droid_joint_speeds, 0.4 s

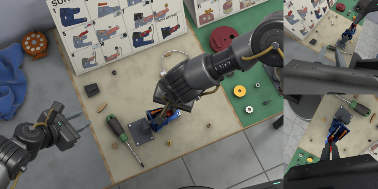R joints 118 -5 -127 105 -45 18 -124, 459 -13 154, 0 0 -100, 62 78 0, 8. L joints 113 63 -124 119 -29 14 -100, 504 248 213, 24 -66 -71, -94 -34 0, 30. Torso joints 737. Base. Camera 152 192 1372, 29 -10 -95, -36 -93 -1

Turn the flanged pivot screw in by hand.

[-0.16, 0.10, 0.24, -0.03, -0.32, -0.07, 1.77, 1.00, 0.00, 0.00, 0.00, 0.01, 0.00, 0.00, 0.00, 0.73, 0.000, 0.000, 0.000, 0.000]
